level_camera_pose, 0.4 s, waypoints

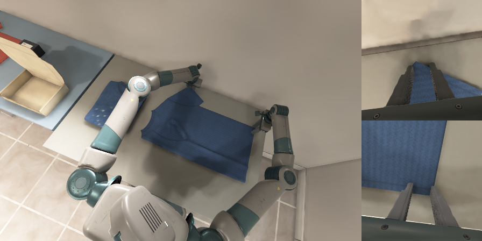R 595 960 399, 0 100 0, 36 0 93, 38. L 175 959 709, 12 94 32, 93 0 -37, 35. Base. Camera 983, 9 90 42, 99 -10 0
R649740350500600500536500593038 L544740427512594532593500463035 B500500500

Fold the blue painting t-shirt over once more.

R649742350500600500535500594038 L544742428513594532593500464032
